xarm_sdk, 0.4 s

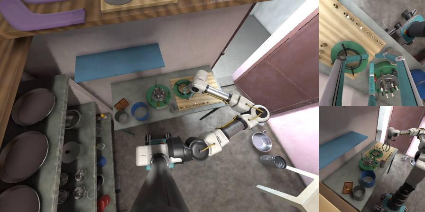R 466 -305 197, 4 5 -100, -28 96 4, 24, tips 0 -18 200, 16 9 200, -16 9 200. Base. Camera 54 -14 1073, 36 -3 -93, -9 -100 0
arm.set_servo_cartesian([466.1, -305.4, 197.4, 178.0, 3.0, -164.0])
arm.set_gripper_position(115)
arm.move_thumb(0.0, -18.4, 199.7)
arm.move_index(15.7, 8.9, 199.9)
arm.move_middle(-15.6, 9.3, 199.7)
base.move(0.0, 0.0, 0.0)

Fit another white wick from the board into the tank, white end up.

arm.set_servo_cartesian([439.5, -400.0, 151.4, 179.6, 0.5, -162.6])
arm.set_gripper_position(114)
arm.move_thumb(0.0, -18.2, 199.3)
arm.move_index(15.6, 8.9, 199.9)
arm.move_middle(-15.5, 9.2, 199.3)
base.move(-0.1, 0.0, 0.0)
